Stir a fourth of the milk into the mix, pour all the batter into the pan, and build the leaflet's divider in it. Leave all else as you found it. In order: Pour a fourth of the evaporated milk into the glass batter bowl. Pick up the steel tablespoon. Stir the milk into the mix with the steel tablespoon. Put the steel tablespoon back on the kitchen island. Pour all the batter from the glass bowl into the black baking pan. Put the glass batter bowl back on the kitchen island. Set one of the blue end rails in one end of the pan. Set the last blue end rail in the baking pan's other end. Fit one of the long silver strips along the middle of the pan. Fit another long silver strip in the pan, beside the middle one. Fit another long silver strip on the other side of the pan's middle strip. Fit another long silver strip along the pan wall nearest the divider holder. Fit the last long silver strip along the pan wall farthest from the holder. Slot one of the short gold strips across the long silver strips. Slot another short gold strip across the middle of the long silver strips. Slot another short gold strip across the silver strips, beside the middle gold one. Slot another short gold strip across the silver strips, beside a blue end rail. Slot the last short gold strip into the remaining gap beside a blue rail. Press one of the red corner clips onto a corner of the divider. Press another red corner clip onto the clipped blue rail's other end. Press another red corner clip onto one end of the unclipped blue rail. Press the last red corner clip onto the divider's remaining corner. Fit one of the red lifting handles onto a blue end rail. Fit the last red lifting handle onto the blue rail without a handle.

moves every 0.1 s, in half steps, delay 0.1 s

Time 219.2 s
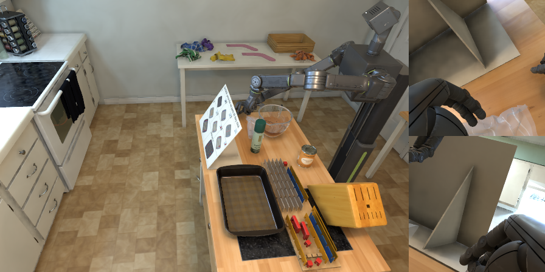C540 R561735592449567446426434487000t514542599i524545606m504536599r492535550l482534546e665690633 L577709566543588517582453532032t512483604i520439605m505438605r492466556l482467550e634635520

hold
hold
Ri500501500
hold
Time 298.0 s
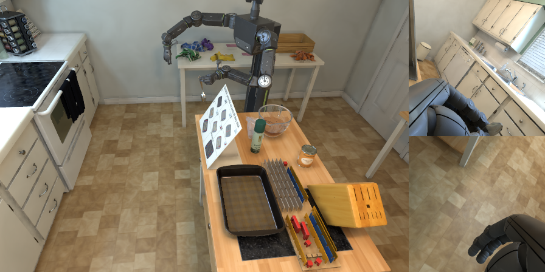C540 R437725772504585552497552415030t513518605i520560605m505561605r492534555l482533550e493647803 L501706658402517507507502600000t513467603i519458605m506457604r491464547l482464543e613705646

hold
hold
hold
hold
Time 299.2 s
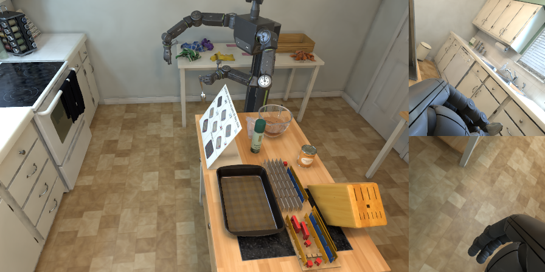C540 R437725772504585552497552415030t513518605i520560605m505561605r492534555l482533550e493647803 L501706658402517507507502600000t513467603i520458605m505457605r491464547l482464543e613705646

hold
hold
hold
hold
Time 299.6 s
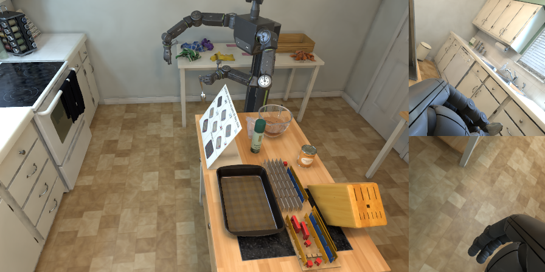C540 R437725772504585552497552415030t513518605i520560605m505561605r492534555l482533550e493647803 L501706658402517507507502600000t513467603i520458605m505457605r491464547l482464543e613705646

hold
hold
hold
hold
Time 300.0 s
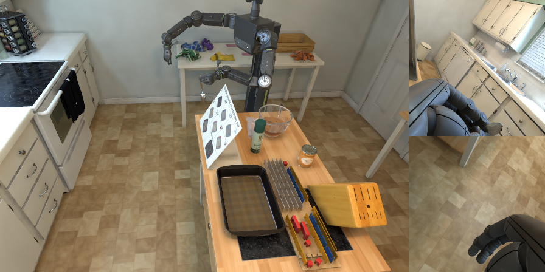C540 R437725772504585552497552415030t513518605i520560605m505561605r492534555l482533550e493647803 L501706658402517507507502600000t513467603i520458605m505457605r491464547l482464543e613705646

hold
hold
hold
hold
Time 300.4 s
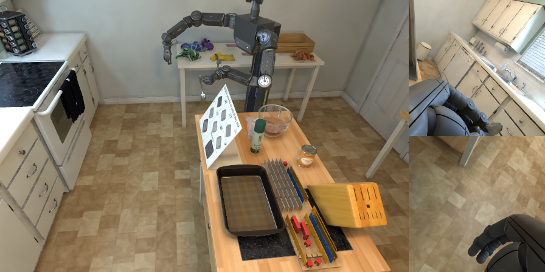C540 R437725772504585552497552415030t513518605i520560605m505561605r492534555l482533550e493647803 L501706658402517507507502600000t513467603i520458605m505457605r491464547l482464543e613705646

hold
hold
hold
hold
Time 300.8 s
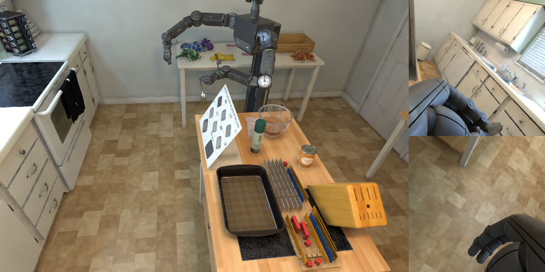C540 R437725772504585552497552415030t513518605i520560605m505561605r492534555l482533550e493647803 L501706658402517507507502600000t513467603i520458605m505457605r491464547l482464543e613705646

hold
hold
hold
hold
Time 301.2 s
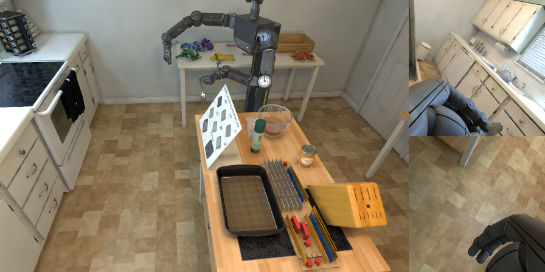C540 R437725772504585552497552415030t513518605i520560605m505561605r492534555l482533550e493647803 L501706658402517507507502600000t513467603i520458605m505457605r491464547l482464543e613705646

hold
hold
hold
hold
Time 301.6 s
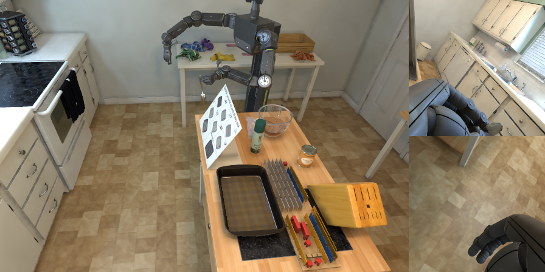C540 R437725772504585552497552415030t513518605i520560605m505561605r492534555l482533550e493647803 L501706658402517507507502600000t513467603i520458605m505457605r491464547l482464543e613705646

hold
hold
hold
hold
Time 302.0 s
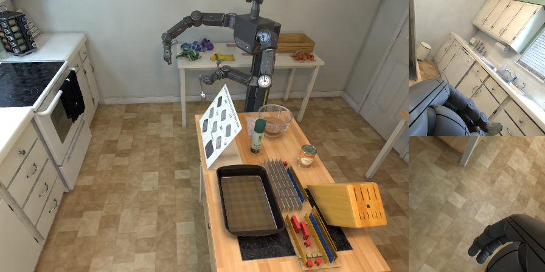C540 R437725772504585552497552415030t513518605i520560605m505561605r492534555l482533550e493647803 L501706658402517507507502600000t513467603i520458605m505457605r491464547l482464543e613705646

hold
hold
hold
hold
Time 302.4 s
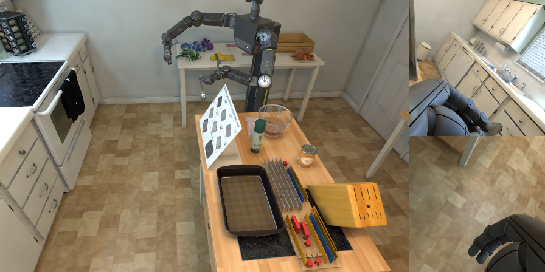C540 R437725772504585552497552415030t513518605i520560605m505561605r492534555l482533550e493647803 L501706658402517507507502600000t513467603i520458605m505457605r491464547l482464543e613705646

hold
hold
L527484475500498500500
L551468450500496500500
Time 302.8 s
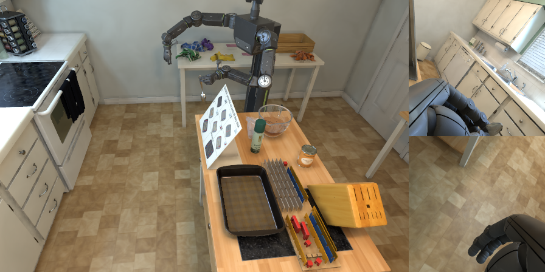C540 R437725772504585552497552415030t513518605i520560605m505561605r492534555l482533550e493647803 L501706658402517507507502600000t513467603i520458605m505457605r491464547l482464543e613705646

L569454430502496499500
L574450427502496499500
L573450425502496499500
L571452427500494500500
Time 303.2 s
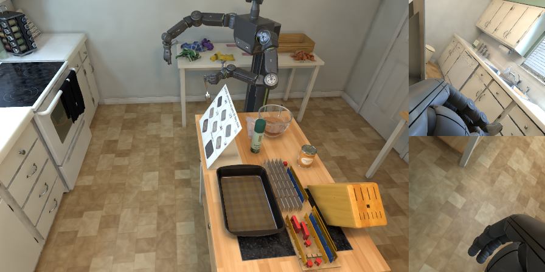C540 R437725772504585552497552415030t513518605i520560605m505561605r492534555l482533550e493647803 L511700648402518505505501600000t513467603i520458605m505457605r491464547l482464543e623698639

L571450427501494502500
L572450428
L574450427502496499500
L574450427502494499500
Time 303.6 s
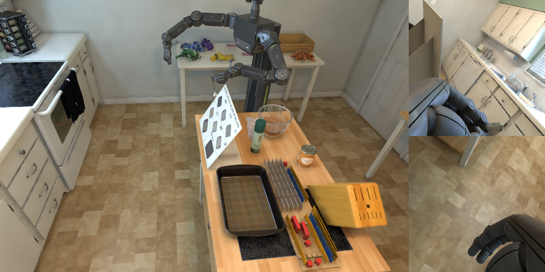C540 R437725772504585552497552415030t513518605i520560605m505561605r492534555l482533550e493647802 L523692635402518502502501600000t513467603i520458605m505457605r491464547l482464543e636683631

L574452427
R503498501 L572450428500494500500
L572450428
L572450428502494499500e523324513
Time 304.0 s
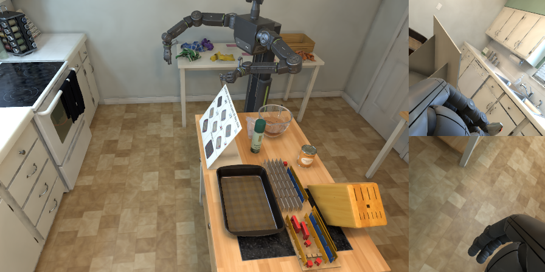C540 R437725772504585552497552415030t513518605i520560605m505561605r492534555l482533550e493647802 L536684622402518500500500600000t513467603i520458605m505457605r491464547l482464543e647658626

L572450428502494499500e522342529
L574450427502494499500
L576450426502494499500
L575450424
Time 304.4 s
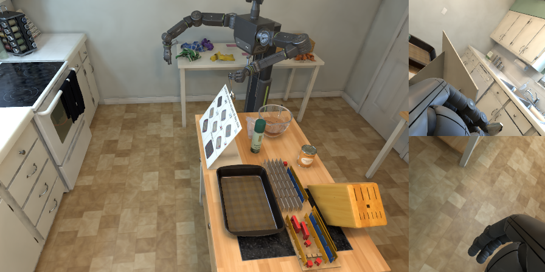C540 R437725772504585552497552415030t513518605i520560605m505561605r492534555l482533550e493647802 L548676609402519498497499600000t513467603i520459605m505457605r491464547l482464543e652629630

L573450425500494500500i493523485m499516489
L574450427500494500500
L574452427502494499500
L574452427502494499500
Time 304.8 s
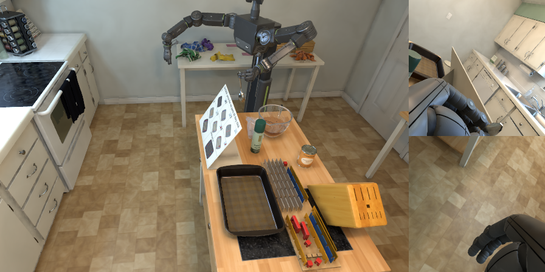C540 R437725772504585552497552415030t513518605i520560605m505561605r492534555l482533550e493647802 L560667596402519495495498600000t513467603i520458605m505457605r491464547l482464543e657615639

L574452427502494499500
L575450429
L575450429502494499500
L575450429
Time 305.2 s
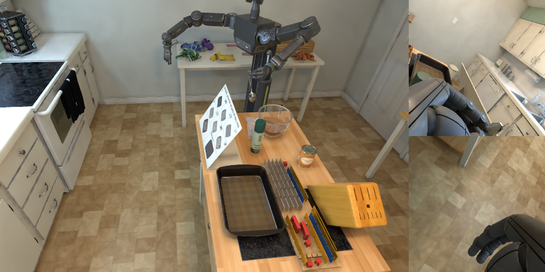C540 R437725772504585552497552415030t513518605i520560605m505561605r492534555l482533550e493647802 L572659583402520493492497600000t513467603i519458605m505457605r491464547l482464543e664612646

L574452427502494499500
L570456432500494500500
L552468451
L528484477500496500500
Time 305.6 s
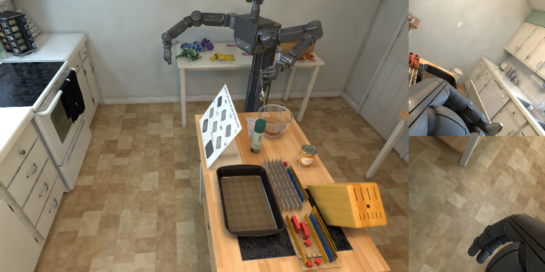C540 R437725772504585552497552415030t513518605i520560605m505561605r492534555l482533550e493647802 L585651570403520490489496599000t513467603i519458605m505457605r491464547l482464543e673620650

L510494493
hold
hold
hold
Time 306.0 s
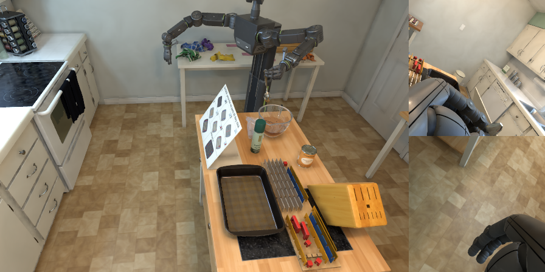C540 R437725772503585552497552415030t513518605i520560605m505561605r492534555l482533550e493647802 L588649567403520489488496599000t513467603i519458605m505457605r491464547l482464543e675624650

hold
hold
L503496505
L504494507
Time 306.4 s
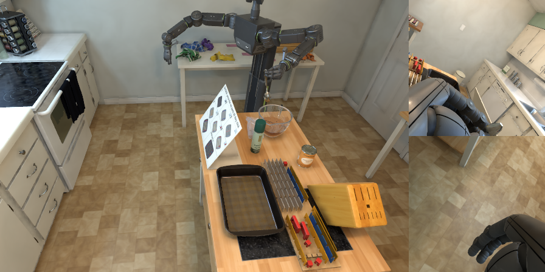C540 R437725772503585552497552415030t513518605i520560605m505561605r492534555l482533550e493647802 L588649567403520489488496599000t513467603i519458605m505457605r491464547l482464543e675624650

hold
hold
hold
hold
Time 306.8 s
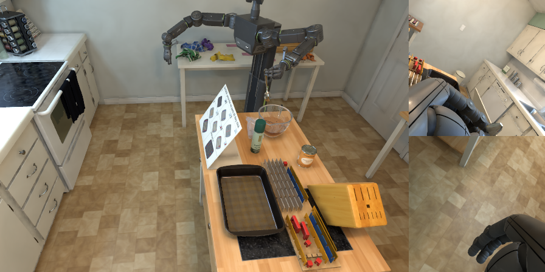C540 R437725772503585552497552415030t513518605i520560605m505561605r492534555l482533550e493647802 L588649567403520489488496599000t513467603i519458605m505457605r491464547l482464543e675624651

hold
hold
hold
B501500500
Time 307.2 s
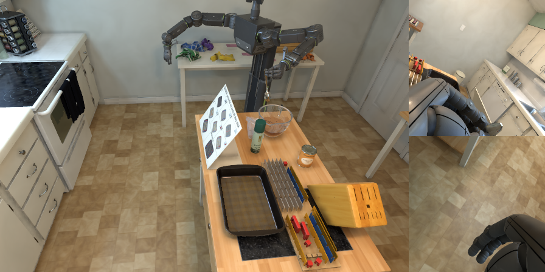C540 R437725772503585552497552415030t513518605i520560605m505561605r492534555l482533550e493647802 L588649567403520489488496599000t513467603i519458605m505457605r491464547l482464543e675624651

B503498502
B507496507
B513493513
B520491518
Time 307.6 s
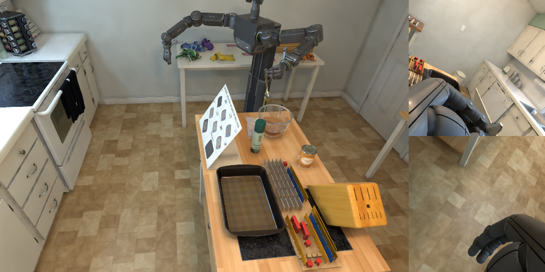C540 R436725770503585552497552415030t513518605i520560605m505561605r492534555l482533550e491647801 L589649567403520488487496599000t513467603i519458605m505457605r491464547l482464543e674624651

B526488523
B531486527
L497498502 B535483532
B540481537
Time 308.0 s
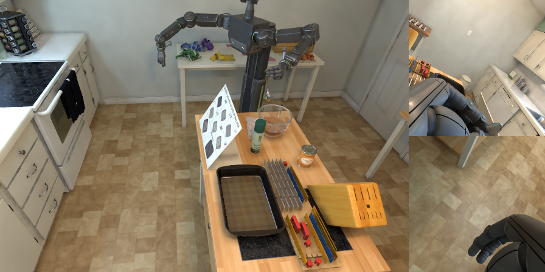C540 R423725758499585552503552415030t513518605i520560605m505561605r492534555l482533550e476647792 L589649565404520481480496598000t513467603i519458605m505457605r491464547l482464543e669624655

B545480541
B549478544
B553476547
B556475550
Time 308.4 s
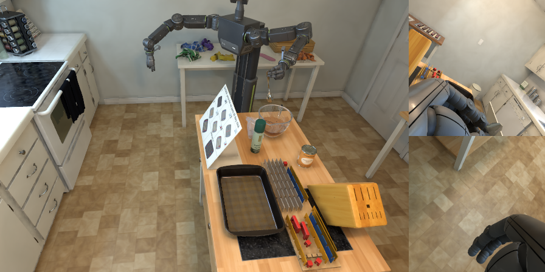C540 R403725734493585552513552416030t513518605i520560605m505561605r492534555l482533550e452647774 L591649563407520470469496595000t513467603i519458605m505457605r491464547l482464543e660623661

B559475552
B560474554
L502500501 B561473555
B562472556
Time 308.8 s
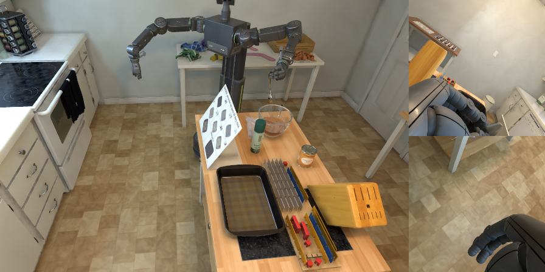C540 R380725699485585550526552419030t513518605i520560605m505561605r492534555l482533550e423647747 L593649559413520456454496589000t513467603i519458605m505457605r491464547l482464543e646624667

B563472556
B562473555
B561474554
B560474553
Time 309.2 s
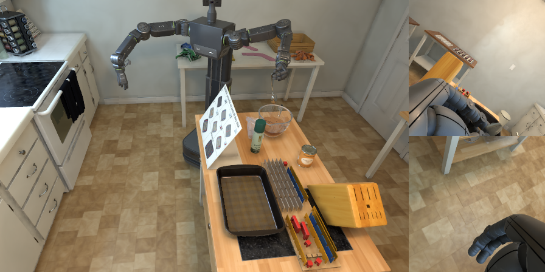C540 R363725659477585547540552424030t513518605i520560605m505561605r492534555l482533550e397647713 L595649556421520442440496580000t513467603i519458605m505457605r491464547l482464543e630624672

B557474551
B554476549
B551477546
B548479543
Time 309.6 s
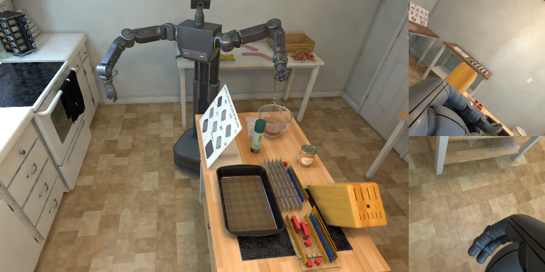C540 R353725619470585543551552431030t513518605i520560605m505561605r492534555l482533550e378647678 L599649554431520430428496570000t513467603i519458605m505457605r491464547l482464543e615624673

B543480539
B538482534
B533485530
B528487525
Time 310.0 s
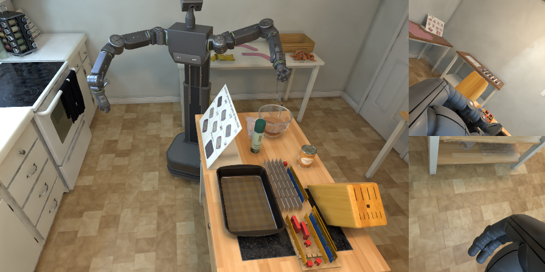C540 R350725587465585539559552438030t513518605i520560605m505561605r492534555l482533550e368647649 L601649552440520423421496561000t513467603i519458605m505457605r491464547l482464543e603624673

B523489520
Lt504469482m499517488 B517492515
B511495510
B505498505
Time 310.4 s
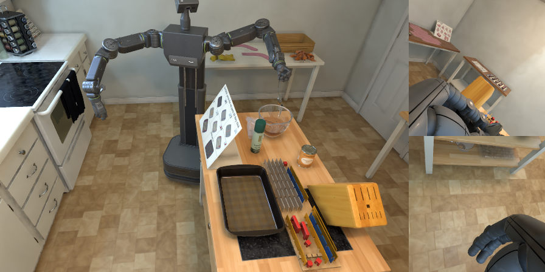C540 R350725570463585537562552442030t513518605i520560605m505561605r492534555l482533550e363647633 L603649551445520419417496555000t513467603i519458605m505457605r491464547l482464543e597624672

hold
hold
hold
hold
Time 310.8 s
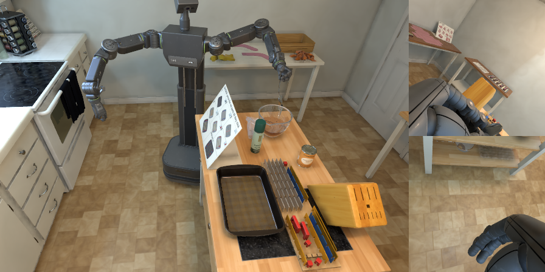C540 R350725568463585536563552442030t513518605i520560605m505561605r492534555l482533550e363647631 L604649552446520418416496555000t512467603i519459605m505457605r491464547l482464543e597624672

hold
hold
hold
hold
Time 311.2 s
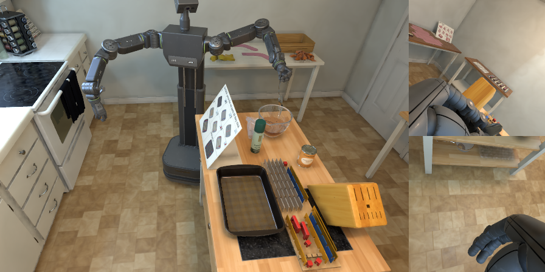C540 R350725568463585536563552442030t513518605i520560605m505561605r492534555l482533550e363647631 L604649551446520419416496555000t512467603i519459605m505457605r491464547l482464543e597624672

hold
E504500
E522500
E546500
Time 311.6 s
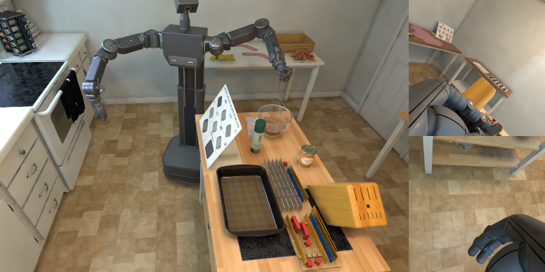C540 R350725568463585536563552442030t513518605i520560605m505561605r492534555l482533550e363647631 L604649551446520419416496555000t512467603i519459605m505457605r491464547l482464543e597624672

E562500
E556500
hold
hold
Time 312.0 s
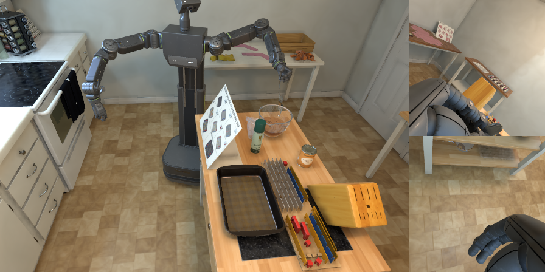C540 R350725568463585536563552442030t513518605i520560605m505561605r492534555l482533550e363647631 L604649551446520419416496555000t512467603i519459605m505457605r491464547l482464543e597624672

hold
hold
hold
hold
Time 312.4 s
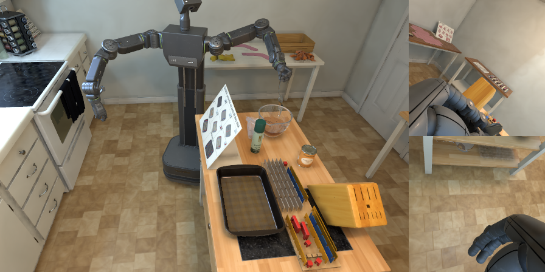C540 R350725568463585536563552442030t513518605i520560605m505561605r492534555l482533550e363647631 L604649551446520419416496555000t512467603i519459605m505457605r491464547l482464543e597624672

hold
hold
hold
hold
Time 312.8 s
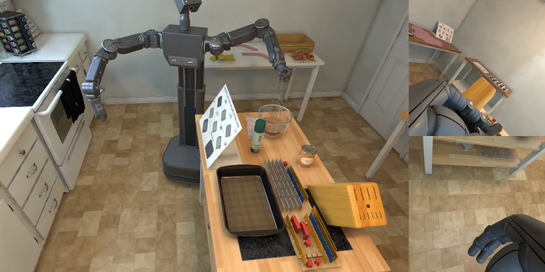C540 R350725568463585536563552442030t513518605i520560605m505561605r492534555l482533550e363647631 L604649551446520419416496555000t512467603i519459605m505457605r491464547l482464543e597624672

hold
hold
hold
hold
